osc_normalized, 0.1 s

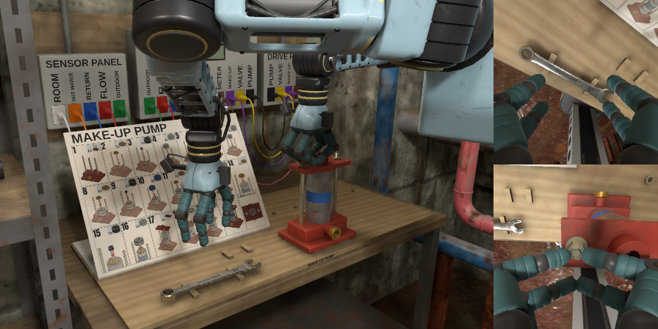R 370 -1 200, 0 1 -100, -20 -98 -1, 10, tips 19 -12 109, 19 13 108, -19 7 110, -19 -6 110. L 438 238 122, 1 -1 -100, 29 -96 1, 68, tips 18 43 131, 19 -42 131, -19 -42 131, -19 42 131. Base. Camera -110 757 464, 63 -73 -28, -76 -65 0

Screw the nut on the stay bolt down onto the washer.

[0.015, 0.016, 0.002, -0.009, 0.011, -0.355, 1.00, 0.000, 0.011, -0.006, 0.000, -0.011, -0.006, 0.000, -0.010, -0.009, 0.000, 0.012, -0.006, 0.000, 0.000, 0.000, 0.000, 0.000, 0.000, -0.22, 0.000, 0.000, 0.000, 0.000, 0.000, 0.000, 0.000, 0.000, 0.000, 0.000, 0.000, 0.000, 0.000, 0.000, 0.000]
